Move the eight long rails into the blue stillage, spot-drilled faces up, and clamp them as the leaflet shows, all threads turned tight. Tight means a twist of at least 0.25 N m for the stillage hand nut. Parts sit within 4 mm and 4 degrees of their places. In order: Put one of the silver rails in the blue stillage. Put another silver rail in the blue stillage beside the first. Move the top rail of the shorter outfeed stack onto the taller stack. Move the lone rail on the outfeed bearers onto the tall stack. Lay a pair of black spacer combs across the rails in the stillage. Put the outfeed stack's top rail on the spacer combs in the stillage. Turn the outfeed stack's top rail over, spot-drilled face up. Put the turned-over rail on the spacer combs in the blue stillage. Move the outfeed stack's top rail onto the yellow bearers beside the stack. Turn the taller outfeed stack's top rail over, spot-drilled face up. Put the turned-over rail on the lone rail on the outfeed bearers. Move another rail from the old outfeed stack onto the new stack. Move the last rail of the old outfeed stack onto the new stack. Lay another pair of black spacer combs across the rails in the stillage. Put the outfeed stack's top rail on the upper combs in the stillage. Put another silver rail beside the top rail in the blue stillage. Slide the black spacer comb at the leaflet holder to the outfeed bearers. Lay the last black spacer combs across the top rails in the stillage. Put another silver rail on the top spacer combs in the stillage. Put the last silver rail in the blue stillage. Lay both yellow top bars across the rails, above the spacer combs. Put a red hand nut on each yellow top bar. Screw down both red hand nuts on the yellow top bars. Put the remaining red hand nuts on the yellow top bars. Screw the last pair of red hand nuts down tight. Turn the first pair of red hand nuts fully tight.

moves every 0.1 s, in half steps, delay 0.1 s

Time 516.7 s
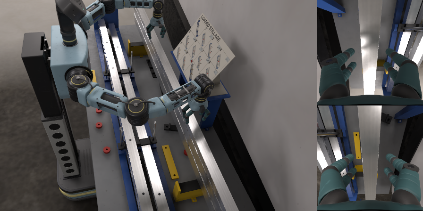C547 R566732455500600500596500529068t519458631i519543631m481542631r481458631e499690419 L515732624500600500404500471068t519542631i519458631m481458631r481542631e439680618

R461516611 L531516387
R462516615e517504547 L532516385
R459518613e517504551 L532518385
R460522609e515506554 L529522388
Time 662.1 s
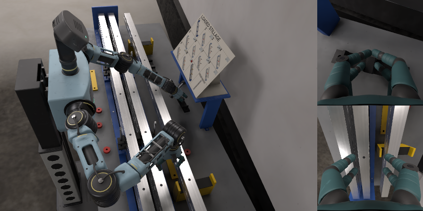C547 R535736391500600500596500529062t519461631i519539631m481539631r481462631e480688338 L567802557554575539558500419005t519513628i519492626m481481631r481518631e470724538

Lt500491496i500512494m500523490r500477490
Lt500480490i500528483m500535480r500465480
Li500524485m500535480
Lt500492496i500512493m500531483r500469483
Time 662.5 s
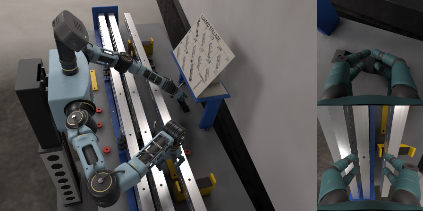C547 R535736391500600500596500529062t519461631i519539631m481539631r481462631e480688338 L567802557554575539558500419000t519508626i519498623m481482630r481517630e470724538

Lt500499500i500502499m500523490r500478490
Lt500505502i500494503m500513495r500487495
Lt500511504i500485506m500503499r500497499
Lt500510504i500485506r500498500
Lt500498499i500502499m500516494r500484494
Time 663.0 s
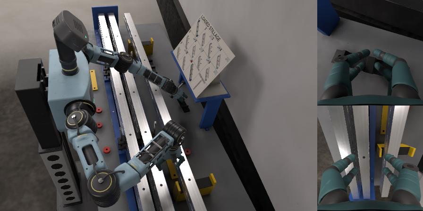C547 R535736391500600500596500529062t519461631i519539631m481539631r481462631e480688338 L567802557554575539558500419015t519518630i519486628m481481630r481519630e470724538

Lt500484493i500521489m500529486r500471486
Lt500480490i500528483m500535480r500465480
Lt500487494i500520488r500466481
L487502499496498507500t500496498i500507496m500527487r500474487
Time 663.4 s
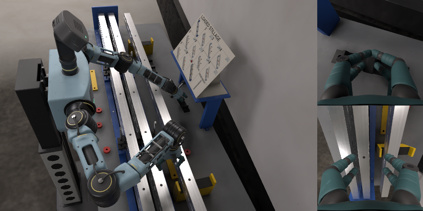C547 R535736391500600500596500529062t519461631i519539631m481539631r481462631e480688338 L567802557554575539558500419000t519508626i519498623m481482630r481517630e470724538

L472504496486498518500t500502501i500498501m500518493r500483493
L458504491479498529500t500508504i500489505m500508498r500492498
L447506488474500534500t500511504i500484506m500502499r500498500
L442506487473500537500t500505502i500493503m500508497r500492497
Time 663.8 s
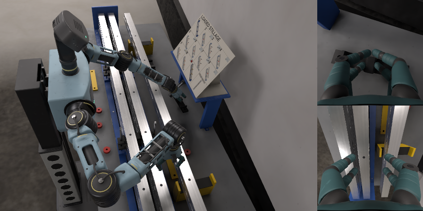C547 R535736391500600500596500529062t519461631i519539631m481539631r481462631e480688338 L562803556544584532559500419010t519515629i519489627m481481631r481518631e469723542

L438506486474500534500t500491496i500512494m500523490r500477490
L437506484474500534500t500480490i500528484m500534481r500466481
L435506483476500534500m500534481r500466480e491492519
L434506481476502534500t500493496i500512493m500530484r500469483e494492516
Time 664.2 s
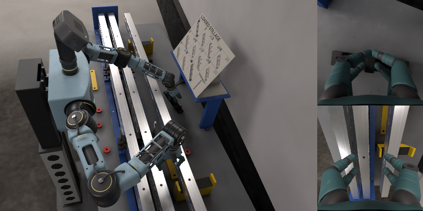C547 R535736391500600500596500529062t519461631i519539631m481539631r481462631e480688338 L552804553527594520559500419000t519508626i519498623m481484630r481517630e467722546

L434506481476502532500t500499500i500503499m500521491r500478490
L437508484476500532500t500505503i500494503m500512496r500487496
L440508486474500534500t500511504i500485506m500502499r500497499
L451508489478500531500i500485506m500501500r500498500
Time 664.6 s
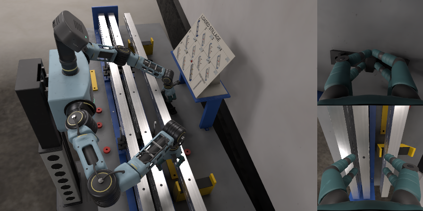C547 R535736391500600500596500529062t519461631i519539631m481539631r481462631e480688338 L542804550510599507559500419005t519513628i519492626m481483630r481518630e466721549

L466506491t500498499i500502499m500515494r500484494
L481504493493500510500t500484493i500521488m500528486r500471485
L489504497497500505500t500480490i500528483m500534481r500466480
Lt500487493i500520488r500467481
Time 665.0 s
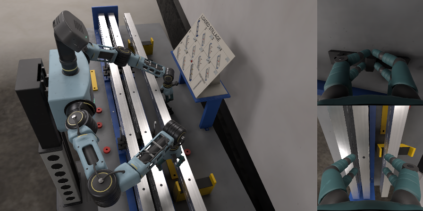C547 R535736391500600500596500529062t519461631i519539631m481539631r481462631e480688338 L538805549501600500559500419000t519508626i519497623m481484630r481517630e467721547

Lt500496499i500507497m500525488r500474488
Lt500502501i500498501m500516493r500483493
Lt500508504i500489505m500507498r500493498
Lt500511504i500484506m500501500r500498500
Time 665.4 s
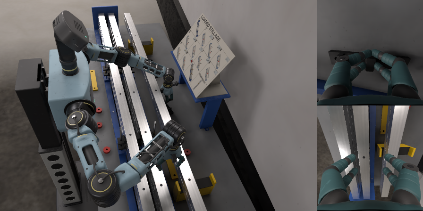C547 R535736391500600500596500529062t519461631i519539631m481539631r481462631e480688338 L538805549500600500559500419000t519511627i519494625m481483630r481517630e467721547

Lt500504501i500494502m500509497r500491497
Lt500490495i500514493m500523490r500477489
Lt500480490i500528483m500534481r500466480
Lt500484492i500523486m500533481r500466481
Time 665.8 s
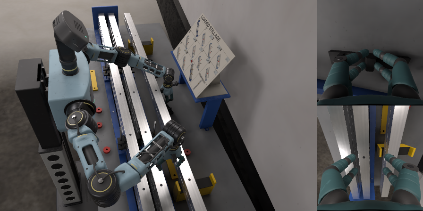C547 R535736391500600500596500529062t519461631i519539631m481539631r481462631e480688338 L538805549500600500558500419000t519508626i519497623m481484630r481517629e467721547

Lt500493497i500511494m500528485r500471485
Lt500499500i500502499m500520491r500479491
Lt500506503i500493504m500510497r500489497
Lt500512504i500484506m500501500r500499500
Lt500510504m500501500r500498500
Lt500496499i500504498m500516494r500483494
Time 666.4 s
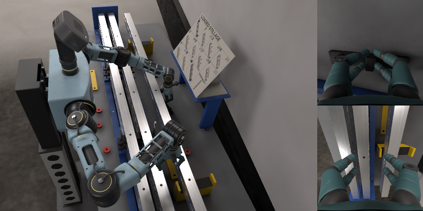C547 R535736391500600500596500529062t519461631i519539631m481539631r481462631e480688338 L538805549500600500558500419017t519518630i519486628m481483630r481518630e467721547

Lt500483492i500523488m500529485r500470485
Lt500480490i500528484m500533481r500466481
Lt500487494i500519489
Lt500492496i500512493m500531483r500469483
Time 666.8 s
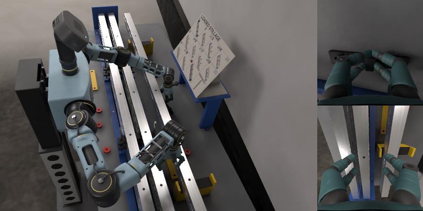C547 R535736391500600500596500529062t519461631i519539631m481539631r481462631e480688338 L538805549500600500558500419000t519509626i519497624m481484630r481516630e467721547

Lt500498499i500504498m500522489r500477489
Lt500504502i500495502m500513495r500486495
Lt500510504i500486505m500504499r500496499
Lt500511504i500485506m500501500r500499500
Lt500501500i500498501m500512496r500488496
Lt500487494i500518491m500525488r500474488
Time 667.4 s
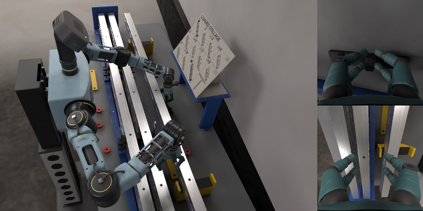C547 R535736391500600500596500529062t519461631i519539631m481539631r481462631e480688338 L538805549500600500558500419016t519518630i519486629m481483630r481518630e467721547

Lt500479490i500528483m500533481r500466481
Lt500485493i500522487r500467481
Lt500492496i500512493m500530484r500470483
Lt500498500i500503499m500522491r500478490
Lt500505502i500494503m500512496r500487495
Lt500511504i500485505m500503499r500497499
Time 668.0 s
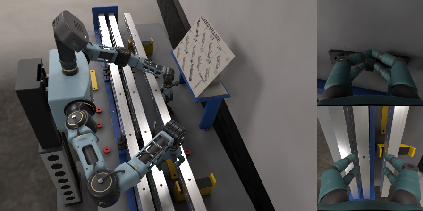C547 R535736391500600500596500529062t519461631i519539631m481539631r481462631e480688338 L538805549500600500558500419000t519510627i519496624m481483630r481516630e467721547

Lt500511504i500485506m500501500r500499500
Lt500499500i500501500m500513495r500487495
Lt500485493i500520490m500526487r500473487
Lt500479490i500528483m500533481r500466481
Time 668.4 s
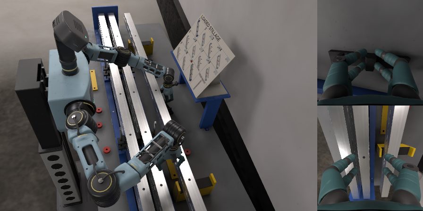C547 R535736391500600500596500529062t519461631i519539631m481539631r481462631e480688338 L538805549500600500558500419003t519512627i519493626m481484629r481517630e467721547

Lt500486493i500520487m500532482
Lt500495498i500508496m500526488r500474487
Lt500501501i500499501m500517493r500483493
Lt500508504i500490505m500507498r500492498
Lt500511504i500484506m500501500r500499500
Lt500506502i500491504m500505499r500494499
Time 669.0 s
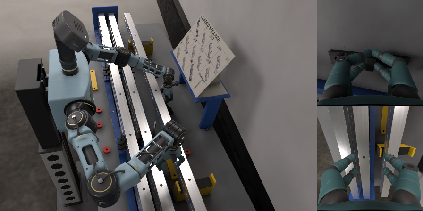C547 R535736391500600500596500529062t519461631i519539631m481539631r481462631e480688338 L538805549500600500558500419004t519513628i519493626m481483630r481517630e467721547

Lt500492497i500510495m500520492r500480492
Lt500481490i500527484m500532482r500468482
Lt500482491i500526484m500533481r500467481
Lt500492496i500513492m500530484r500470483
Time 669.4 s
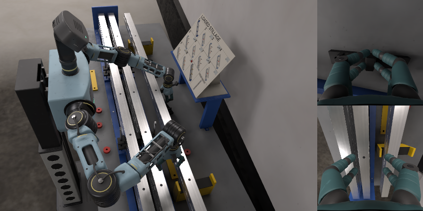C547 R535736391500600500596500529062t519461631i519539631m481539631r481462631e480688338 L538805549500600500558500419000t519508626i519498623m481484629r481516630e467721547

Lt500498499i500504498m500521490r500478490
Lt500505503i500495503m500512496r500487496
Lt500511504i500486506m500502500r500497499
Lt500510504i500485506m500501501r500499500
Lt500500499i500499500m500511496r500488496
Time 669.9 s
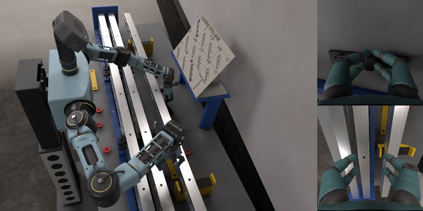C547 R535736391500600500596500529062t519461631i519539631m481539631r481462631e481688338 L538805549500600500558500419014t519517630i519487628m481483630r481518630e467721547

Lt500486494i500518490m500525488r500474488
Lt500479490i500528483m500533481r500466481
Lt500485493i500521487r500467481
Lt500494497i500509495m500526486r500473486
